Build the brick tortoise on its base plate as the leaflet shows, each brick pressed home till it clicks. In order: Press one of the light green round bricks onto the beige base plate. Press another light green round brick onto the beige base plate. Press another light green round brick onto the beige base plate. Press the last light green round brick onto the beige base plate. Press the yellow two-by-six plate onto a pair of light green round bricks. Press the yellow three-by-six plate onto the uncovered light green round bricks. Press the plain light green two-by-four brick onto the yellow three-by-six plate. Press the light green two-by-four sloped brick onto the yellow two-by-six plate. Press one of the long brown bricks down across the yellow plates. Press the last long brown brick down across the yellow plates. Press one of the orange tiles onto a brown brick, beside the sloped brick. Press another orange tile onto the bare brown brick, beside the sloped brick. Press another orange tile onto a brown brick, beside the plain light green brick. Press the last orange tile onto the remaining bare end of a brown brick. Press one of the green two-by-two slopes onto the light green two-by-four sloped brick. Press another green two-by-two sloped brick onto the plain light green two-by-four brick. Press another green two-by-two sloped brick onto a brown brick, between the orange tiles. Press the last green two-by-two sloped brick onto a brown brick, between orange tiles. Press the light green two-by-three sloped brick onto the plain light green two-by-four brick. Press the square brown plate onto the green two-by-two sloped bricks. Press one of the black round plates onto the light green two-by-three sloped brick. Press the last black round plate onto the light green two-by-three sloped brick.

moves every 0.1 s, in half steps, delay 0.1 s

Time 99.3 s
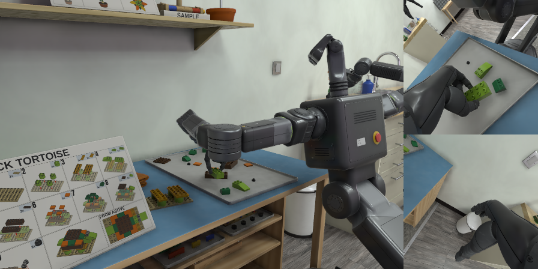C513 R672558672500600500442500581096t515488623i521606624m504606625r487607622l472604602e750526611 L515604561500600500410500456015t515475624i515435625m507456563r490457556l478458551e518556484

L468500479500460500500e532518468
L468500479500460500500
L469498481500458502500
L468500479498458500500
L468498479500458500500
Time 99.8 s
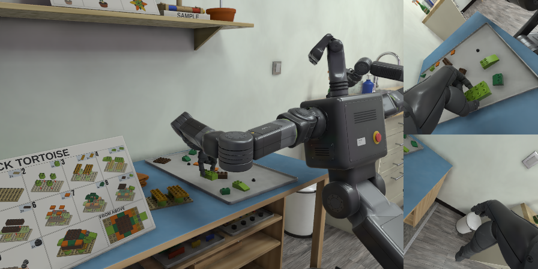C513 R672558672500600500442500581096t515488623i521606624m504606625r487607622l472604602e751526611 L507604555500600500431500427015t515475624i515435625m507456563r490457556l478458551e525560475

L466498479500458500500
L467498481500458502500
L469498481499460502500e526514481
L468498479500460500500e526516481
L469500481500462500500e523514484
